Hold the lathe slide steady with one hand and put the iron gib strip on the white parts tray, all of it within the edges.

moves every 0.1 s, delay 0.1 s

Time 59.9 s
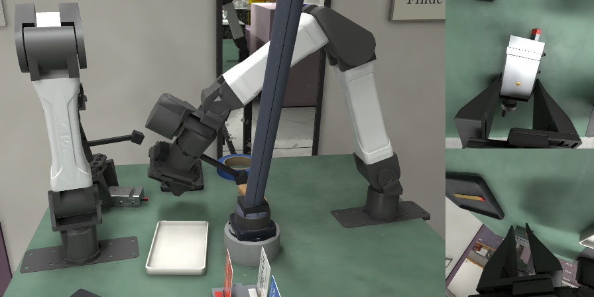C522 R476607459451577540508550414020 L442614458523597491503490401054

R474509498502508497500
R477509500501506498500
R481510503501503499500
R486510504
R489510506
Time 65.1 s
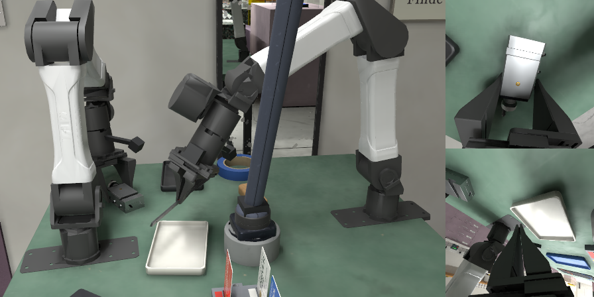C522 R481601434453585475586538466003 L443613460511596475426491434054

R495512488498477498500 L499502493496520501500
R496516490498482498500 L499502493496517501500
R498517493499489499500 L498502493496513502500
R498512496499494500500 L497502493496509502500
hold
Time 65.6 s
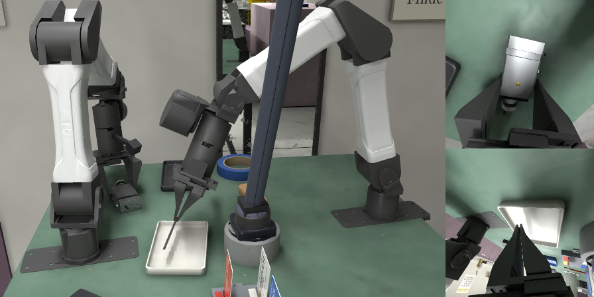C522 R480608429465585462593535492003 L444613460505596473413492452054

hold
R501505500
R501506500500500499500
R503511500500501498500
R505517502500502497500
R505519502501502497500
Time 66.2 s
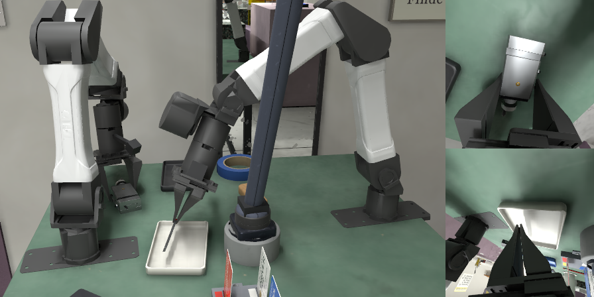C522 R480609429465585461593535493003 L444613460505596473412492453054

R503516501501501497500
R501512502
R500510500
R501510500
hold
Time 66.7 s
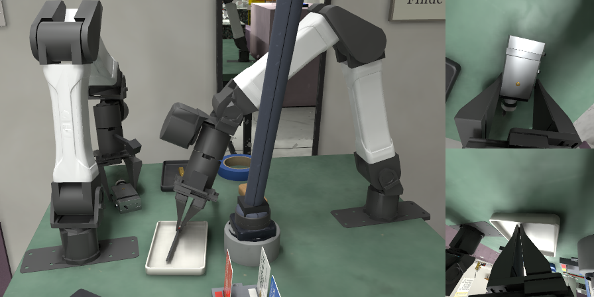C522 R481614429466586462594533492003 L444613460505596473412492453054

hold
R504506501 L499501496498502501500
R503502501500501497510 L500500499500500500521
R502497501500501498500 L500500500
R501493500500501499513 L499498500
R502489501500501500500 L498491501500501501500
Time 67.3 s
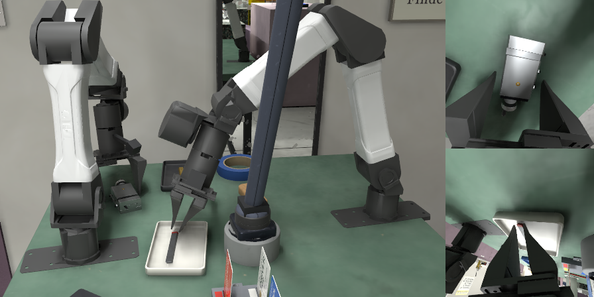C522 R480613429466586462594534491019 L444613460506596474412492452075

R502482501500500501507 L497482504501502501500
R502470503 L496470508
R502460505500500503523 L496462510503501501500
R504453507499499503500 L496459509
R506452509499499502527 L495461507
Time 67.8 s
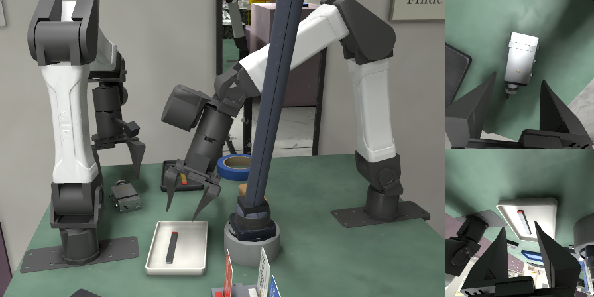C522 R482603430466586462594533491049 L443602463505596474412492453075

R506457508 L495468505500500500500
R505465506 L496476504
R503478503 L497486503
hold
hold
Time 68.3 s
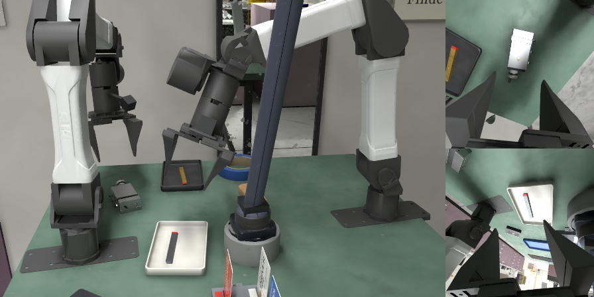C522 R485590433466586462594533492075 L442591464505596474412492453075

R499493500499500502500
hold
hold
hold
hold
hold
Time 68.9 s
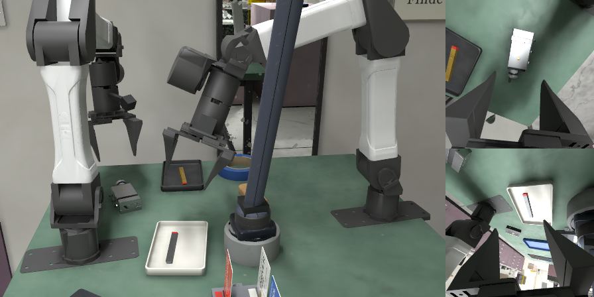C522 R485589433466586462594533492075 L442591465505596474412492453075

hold
hold
hold
hold
hold
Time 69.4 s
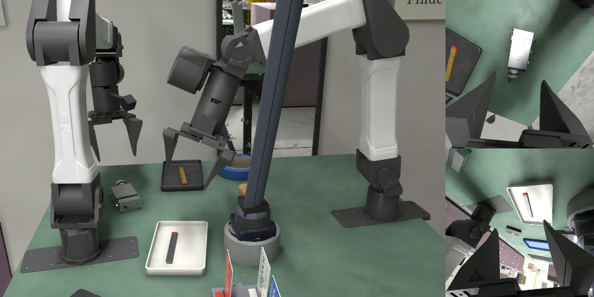C522 R485589433466586462594533492075 L442591465505596474412492453075

done
